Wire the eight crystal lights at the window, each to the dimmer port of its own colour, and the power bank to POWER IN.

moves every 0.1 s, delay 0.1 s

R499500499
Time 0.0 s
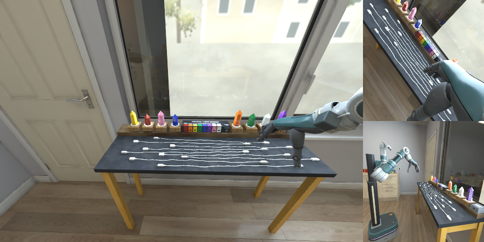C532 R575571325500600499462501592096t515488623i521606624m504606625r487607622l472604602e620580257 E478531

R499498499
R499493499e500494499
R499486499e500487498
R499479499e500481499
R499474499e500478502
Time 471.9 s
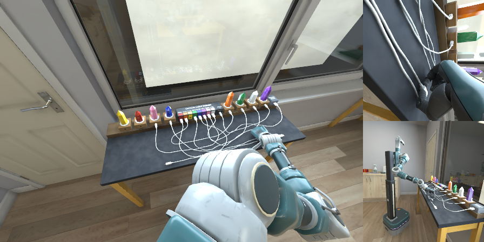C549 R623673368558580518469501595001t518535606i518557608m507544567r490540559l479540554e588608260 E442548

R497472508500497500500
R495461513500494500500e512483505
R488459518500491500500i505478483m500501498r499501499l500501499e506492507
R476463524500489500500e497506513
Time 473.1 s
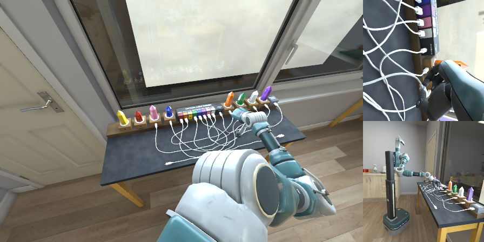C549 R585653389546580539435500576001t518535606i519557608m507545563r490543556l478541551e587608271 E442548

R442500492501489500500
R442500490500488500500
R442500491500488501500
R442500491500488501500
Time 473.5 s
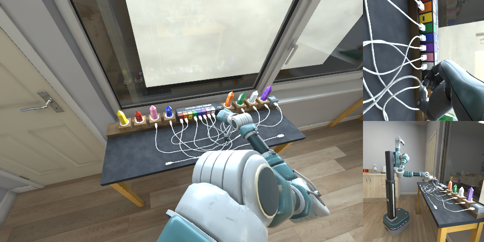C549 R563653386539579546424500565001t518535606i519557608m507545563r490543556l478541551e585611270 E442548

R442500491500489501500
R442500491500488500500
R442499491500488500500
R443499491500488500500
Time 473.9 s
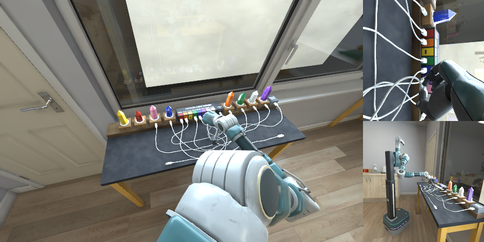C549 R540653383531579552414499552001t518535606i519557608m507545563r490543556l478541551e582615273 E442548

R443500491499489501500e493504518
R443500491500488501500e491505520
R443500491500488501500e488506521
R443500491500488500500
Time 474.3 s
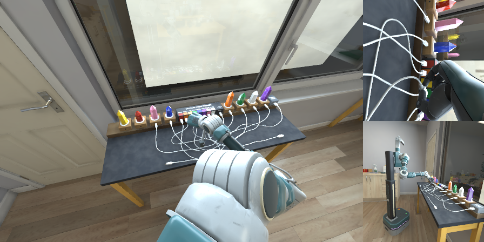C549 R517653379522579557407499537001t518535606i519557608m507545563r490543556l478541551e577617280 E442548

R443499491500488500500
R443500491500488501500
R444500491500489501500
R444500491500489500500
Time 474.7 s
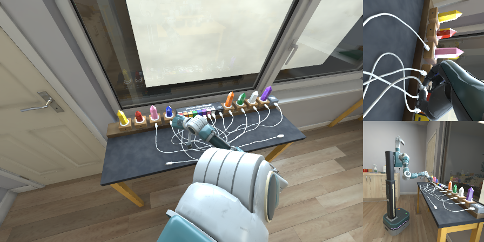C549 R494653376512580559402499522001t518535606i519557608m507545563r490543556l478541551e570621289 E442548

R443499490500488500500
R444499490500488501500
R444500491500488501500e471507524
R444500491500488501500e468507523
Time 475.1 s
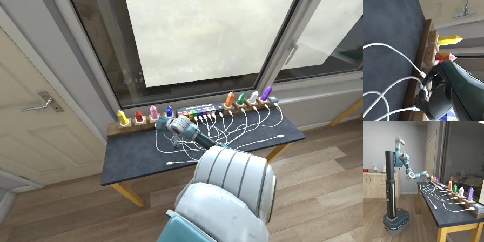C549 R468653372502579561400499504001t518535606i519557608m507545563r490543556l478541551e559624298 E442548

R445499491500488500500e467504522
R449499492500488500500e469501522
R455500494500488501500
R462501497500489501500
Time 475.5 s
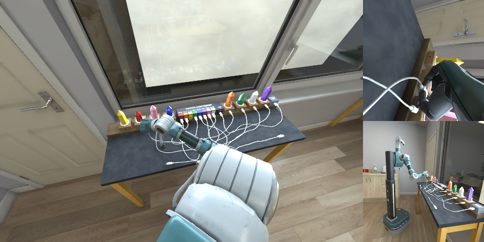C549 R447654369492579560401499488001t518535606i519557608m507545563r490543556l478541551e546625307 E442548

R472500502500491501500
R483501508500494500500
R492501510
hold
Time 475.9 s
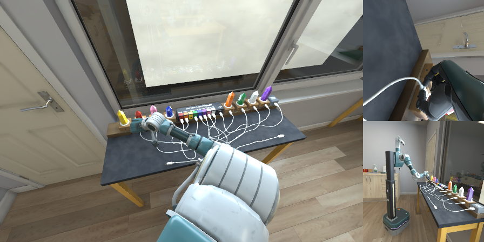C549 R439654371486580559402499479001t518535606i519557608m507545563r490543556l478541551e541623313 E442548

R500499501
hold
hold
hold
hold
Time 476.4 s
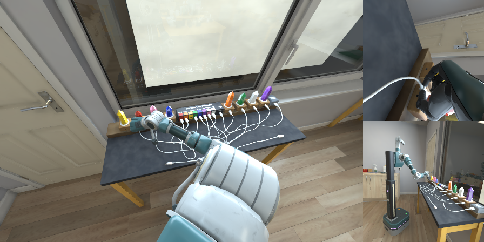C549 R439654372486580559402499479001t518535606i519557608m507545563r490543556l478541551e540623313 E442548

hold
R501500497
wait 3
R501504499500498500500
R502509500500497500500
